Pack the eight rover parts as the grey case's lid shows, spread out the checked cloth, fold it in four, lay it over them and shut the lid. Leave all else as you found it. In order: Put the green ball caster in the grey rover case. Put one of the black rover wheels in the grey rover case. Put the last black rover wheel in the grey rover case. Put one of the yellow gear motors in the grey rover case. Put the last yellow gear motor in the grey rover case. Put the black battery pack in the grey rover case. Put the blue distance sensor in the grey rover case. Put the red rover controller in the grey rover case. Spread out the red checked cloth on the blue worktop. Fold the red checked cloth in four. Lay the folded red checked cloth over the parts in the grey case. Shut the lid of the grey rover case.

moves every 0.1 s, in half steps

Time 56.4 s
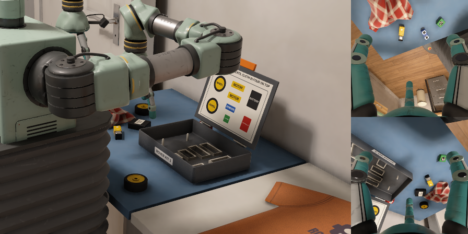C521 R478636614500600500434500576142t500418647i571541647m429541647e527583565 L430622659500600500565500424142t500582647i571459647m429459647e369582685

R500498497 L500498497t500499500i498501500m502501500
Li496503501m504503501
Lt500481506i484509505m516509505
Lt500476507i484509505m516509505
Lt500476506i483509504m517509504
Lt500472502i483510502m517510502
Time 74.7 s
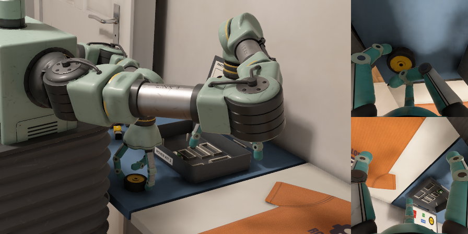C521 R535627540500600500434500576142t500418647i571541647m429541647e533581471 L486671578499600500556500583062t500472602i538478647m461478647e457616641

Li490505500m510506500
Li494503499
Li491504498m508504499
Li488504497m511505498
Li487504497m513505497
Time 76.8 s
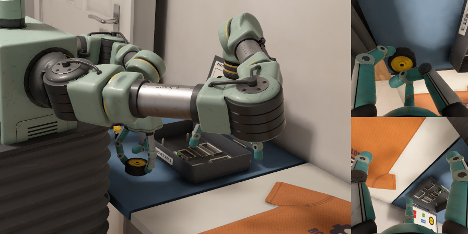C521 R535627540500600500434500576142t500418647i571541647m429541647e533581471 L486660578499600500556500583055t500472602i533480647m466480647e459608642

L501454512500498500500
L516446543502494499500
L531456579502488499500
L546470613502482499500
L556480633499480498500
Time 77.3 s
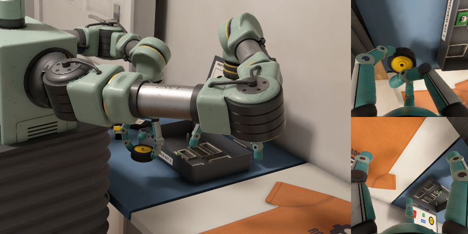C521 R535627540500600500434500576142t500418647i571541647m429541647e533581471 L490653586500600501552500585055t500472602i533480647m466480647e456602647

L559486641499478498500
L560488645502478499500
L560490645502478499500
L561494647502478499500e469488535
Re500496500 L561498647502478499500
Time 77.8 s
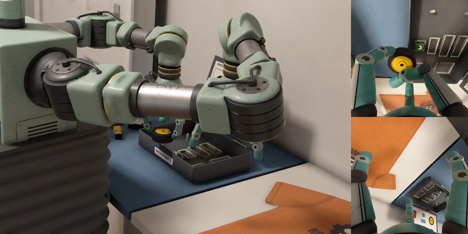C521 R535627540500600500434500576142t500418647i571541647m429541647e533581471 L502651613500600500540500592055t500472602i533480647m466480647e448597658

L561502647502478499500
L560502645502478499500
L558506646502478499500
L555512638502478499500
L550520625503480498500
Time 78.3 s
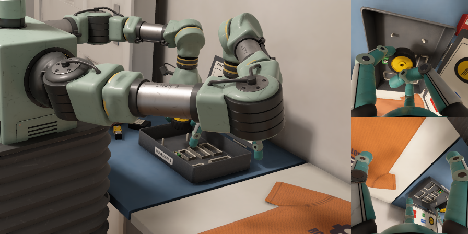C521 R535627540500600500434500575142t500418647i571541647m429541647e533580471 L514652640499600500526500597055t500472603i533480647m466480647e446596660

L535534588
L518544551
L505540521502496499500
hold
hold
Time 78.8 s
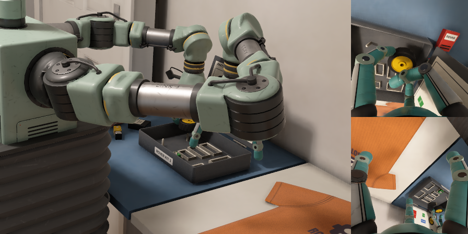C521 R535627540500600500434500576142t500418647i571541647m429541647e533580471 L519659651500600501520499598055t500472602i533480647m466480647e448599658

hold
hold
hold
L497510500
L497524500
L497536500
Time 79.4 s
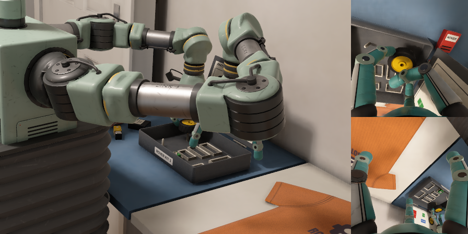C521 R535627540500600500434500576142t500418647i571541647m429541647e533580471 L519661651500600502520498598055t500472602i533480647m466480647e448600657

L497542500
L496540501
L494536499
L496524501
L497512500
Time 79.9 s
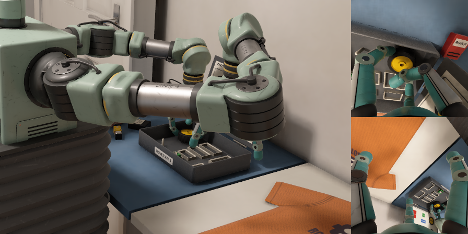C521 R535627540500600500434500576142t500418647i571541647m429541647e533580471 L519668651500600502520498598055t500472602i533480647m466480647e448605657

hold
hold
hold
hold
Li506496500m496498500
Li509495500m493496500
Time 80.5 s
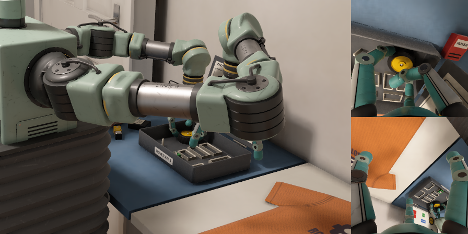C521 R535627540500600500434500576142t500418647i571541647m429541647e533580471 L519669651500600502520498598056t500472603i534480647m466480647e448605656

Li510495500m491495500
hold
Li500500499m499500500
Li497502499m502501499
Li496502500m503502499
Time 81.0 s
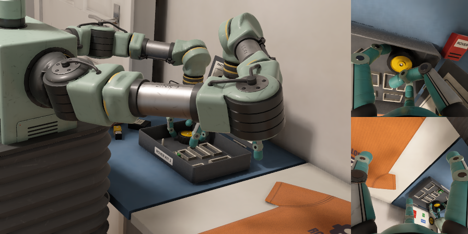C521 R535627540500600500434500576142t500418647i571541647m429541647e533580471 L519669651500600502520498598065t500472602i541476646m459477647e448605656

hold
hold
hold
L496474501
L494450502
L488420514
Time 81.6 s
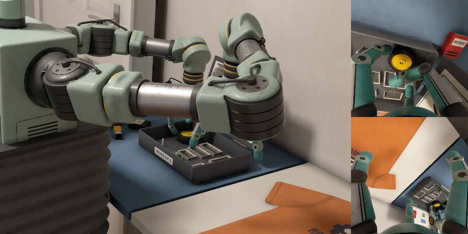C521 R535627540500600500434500576142t500418647i571541647m429541647e533580471 L519666651500600502520498598063t500472602i539477647m461477647e448604657

L478408534499502498500e485452523
L460422567499504498500
L442446597497506500500
L429470619498508501500
L423482629498508501500
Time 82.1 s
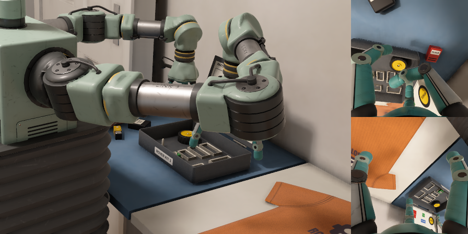C521 R535627540500600500434500576142t500418647i571541647m429541647e533580471 L511654666500600501523499597063t500472602i539477647m461477647e441596665

L421490633500508500500
L421494633500508500500
L421498633
L421502633500506500500
L423506629500506500500
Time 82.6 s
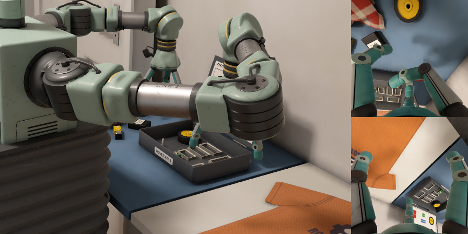C521 R535627540500600500434500576142t500418647i571541647m429541647e533580471 L497654690500600500527500596063t500472602i539477647m461477647e429594673

L429510619500508500500
L443518592500506500500
L459526562
L477524532
hold
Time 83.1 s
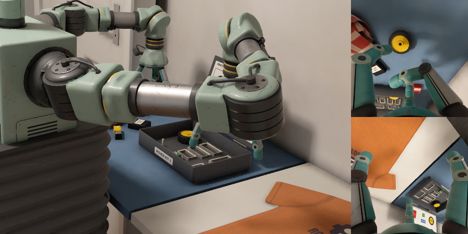C521 R535627540500600500434500576142t500418647i571541647m429541647e533580471 L489658705500600500530500595063t500472602i539477647m461477647e424595676

hold
hold
hold
Li511494500m508505500
Li512493500m507504501
Li512493500m507504501
